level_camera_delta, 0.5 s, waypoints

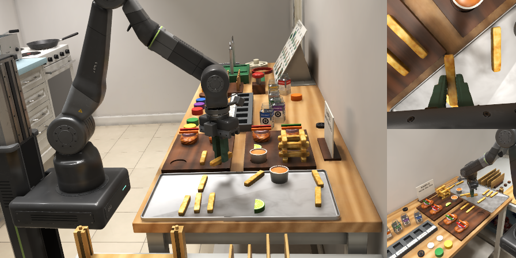R 32 511 1156, 0 100 -1, 72 -1 -69, 14. Base. Camera 580, -3 34 94, 100 9 0

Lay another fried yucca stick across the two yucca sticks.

R486495579501575501499 B500500500
